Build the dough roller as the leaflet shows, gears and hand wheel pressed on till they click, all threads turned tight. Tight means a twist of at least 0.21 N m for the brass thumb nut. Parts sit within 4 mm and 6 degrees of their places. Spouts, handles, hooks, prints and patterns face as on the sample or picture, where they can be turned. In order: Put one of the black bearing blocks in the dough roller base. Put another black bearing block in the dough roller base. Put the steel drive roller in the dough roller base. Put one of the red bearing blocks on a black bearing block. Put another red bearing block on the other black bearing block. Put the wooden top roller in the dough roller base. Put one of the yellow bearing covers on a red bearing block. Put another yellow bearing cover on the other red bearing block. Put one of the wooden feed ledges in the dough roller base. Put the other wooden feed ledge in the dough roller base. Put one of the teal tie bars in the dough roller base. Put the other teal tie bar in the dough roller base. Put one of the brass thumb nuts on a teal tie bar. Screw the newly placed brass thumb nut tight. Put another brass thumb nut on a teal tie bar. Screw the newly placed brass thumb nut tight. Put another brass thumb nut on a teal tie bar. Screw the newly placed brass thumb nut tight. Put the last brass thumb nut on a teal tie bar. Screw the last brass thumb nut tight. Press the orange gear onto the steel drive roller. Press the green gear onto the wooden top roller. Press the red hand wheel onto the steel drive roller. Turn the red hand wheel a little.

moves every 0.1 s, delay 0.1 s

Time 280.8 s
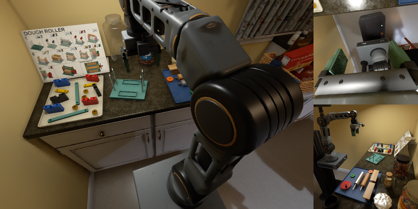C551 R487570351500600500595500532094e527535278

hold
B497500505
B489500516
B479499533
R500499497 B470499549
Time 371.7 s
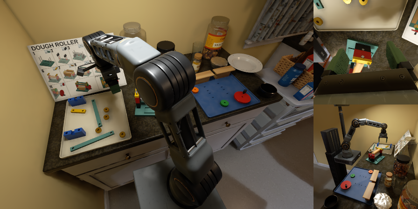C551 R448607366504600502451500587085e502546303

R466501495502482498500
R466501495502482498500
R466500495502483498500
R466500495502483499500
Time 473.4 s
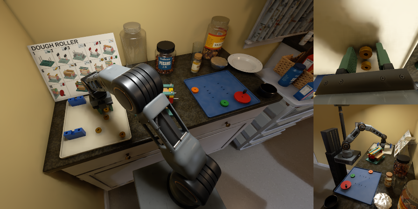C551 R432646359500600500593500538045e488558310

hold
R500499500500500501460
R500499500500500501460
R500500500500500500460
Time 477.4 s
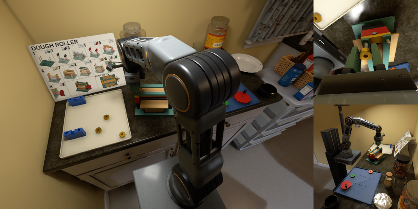C551 R475610364500600500501500600026e517539294

R500505501
R500505500
R500505500
R500505500
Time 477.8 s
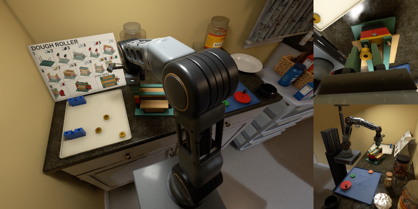C551 R475612364500600500501500600026e517539294

R500505500
R500505500
R500505500
R500504500
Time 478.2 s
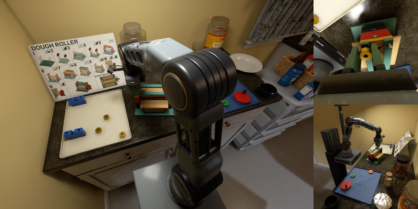C551 R475614364500600500501500600026e517539295

R500502500
R500501500
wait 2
R500501500500516500500
R500501500500535500500
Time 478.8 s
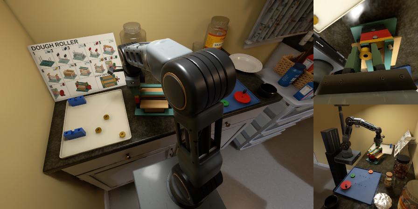C551 R475615364500600500501500600026e517539295

R500501500500547500500
R500501500500552500500
R500501500500555500500
R500501499500556500500
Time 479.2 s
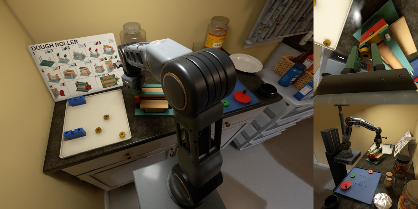C551 R475615364499600500559500581026e517539295

R500501499500556500500
R500501500500555500500
R500501500500555500500
R500501500500555500500
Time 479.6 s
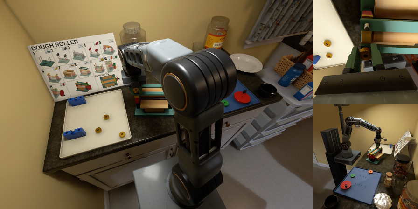C551 R475615364500600501599500512025e517539295

R500500500500555500500
R500500500500555500500
R500500500500555500500
R500500500500555500500
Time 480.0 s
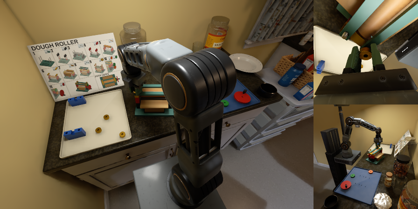C551 R475615364500600501577500436025e517539295

R500500500500555500500
R500500500500555501500
R500500500500555501500
R500500500500554500512
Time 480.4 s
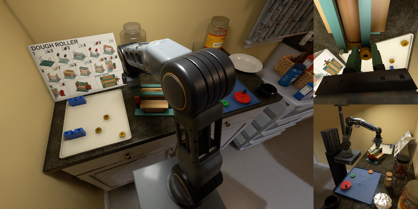C551 R475615364500600501506501400025e516539295

R500500500500549500500
R500500500500542500500
R500500500500525500500
hold
